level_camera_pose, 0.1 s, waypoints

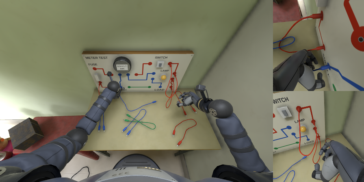R 242 502 324, -62 76 21, 50 17 85, 16, tips 17 25 106, 18 69 107, 7 44 74, -10 41 66, -21 39 59. L -127 636 505, 49 67 56, 79 -61 4, 16, tips 17 -25 106, 17 -69 108, 6 -43 74, -10 -40 64, -22 -40 59. Base. Head 0 52. Camera 694, 0 78 62, 100 0 0
R560625331438576521550517585016t500500500i500500500m500500500r500500500l500500500 L468659376549567556579439504016t500500500i500500500m500500500r500500500l500500500 B500500500 E500500

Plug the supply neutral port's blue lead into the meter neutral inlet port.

R560625331439576520549517585017t500499500m500500499l499500499 L468658374i500499500m500499499r500500501
